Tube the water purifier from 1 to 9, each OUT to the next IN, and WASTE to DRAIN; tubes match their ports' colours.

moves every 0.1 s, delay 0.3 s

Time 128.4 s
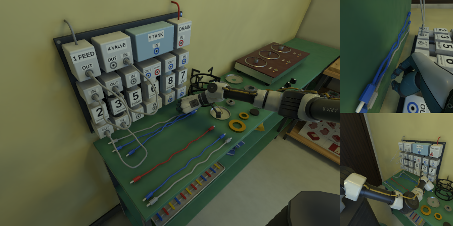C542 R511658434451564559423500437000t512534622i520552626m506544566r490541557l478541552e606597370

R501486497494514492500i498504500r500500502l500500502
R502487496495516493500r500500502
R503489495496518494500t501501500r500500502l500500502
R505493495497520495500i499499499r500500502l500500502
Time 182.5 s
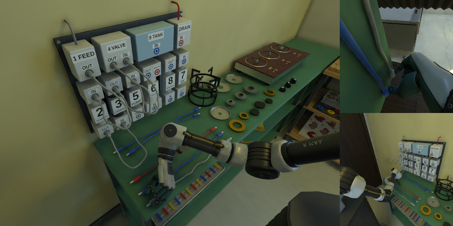C542 R482661320435562457555500417020t515522625i515571625m506544574r490540566l478539560e570621331

hold
R502497498t500506499i500496500
R503494497t500504500
R506495496t500504500
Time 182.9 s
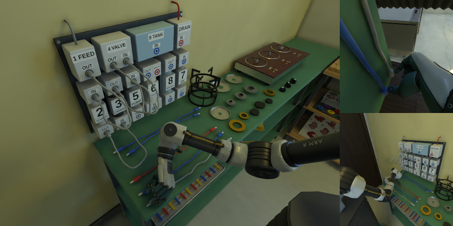C542 R482661321435562457555500417019t515523624i515571625m506544574r490540566l478539560e570621331

R508499495t500503499i500496499l501500499
R509504496t501517495i502483495m500500498r500500498l501501498
R506506498t500505499i501495499m500500501r500500499l500500499
R503506499t501516495i502485495m500500498r500500498l500500498
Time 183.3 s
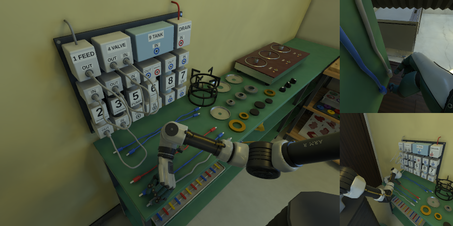C542 R483659320435562457555500417014t515527624i515567625m506543574r490540566l478539560e571621331

R501505499t499491503i498509503m500500502r500500501l500500501
R500504499t500489503i499510503m500500501
R500505499t501486504i498512504
Rt501493502i500505501
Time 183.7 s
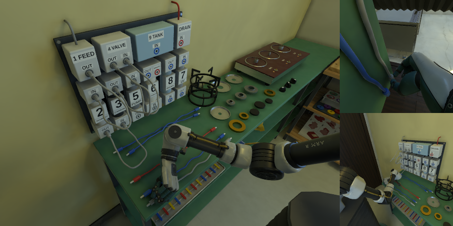C542 R485662319434562457555500417000t515538621i516557622m506543573r490540564l479539558e574622331

Rt500499500i500499500
Rt500502499
Rt500503499
hold
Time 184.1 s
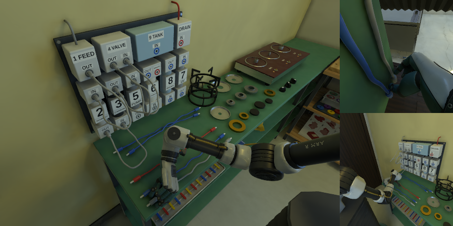C542 R485664319435562457555500417016t515525625i515568626m506543574r490540566l479539559e573622330

hold
Rt500504500i500494500
Rt500504500
Rt500504500i501493499
Rt500504500i501493499
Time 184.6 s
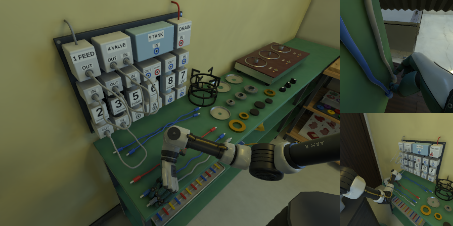C542 R485664319435562457555500417012t515528624i515565626m506543574r490540566l479539559e573622330

Rt500501500i500497500
Rt500506498i501493498m500500499r500500499l500500499
Rt501512496i502488495m500500497r500500497l500500497
Rt501515495i502486494l501500497
